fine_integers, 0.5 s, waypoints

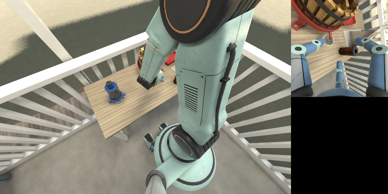R 375 -158 195, 43 -68 -59, -62 -70 36, 81, tips 0 -48 147, 42 24 147, -42 24 147. Base. Camera 28 175 714, 39 -25 -89, -54 -84 0
37463,-15754,19479,22728,-6376,8920,8094,0,-4831,14684,4182,2441,14664,-4211,2442,14666,0,0,0

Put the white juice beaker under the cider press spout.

done
